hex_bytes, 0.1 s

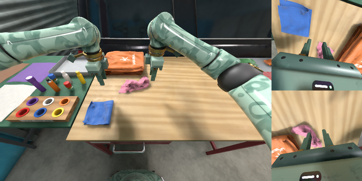R 87 305 370, 0 100 0, 0 0 -100, 36. L -166 312 345, 1 100 0, 0 0 100, 37. Base. Head 0 49. Camera 1250, 0 75 66, 100 0 0

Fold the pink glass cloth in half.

800800800800800800ABC800800800800800800AAA848732802800800
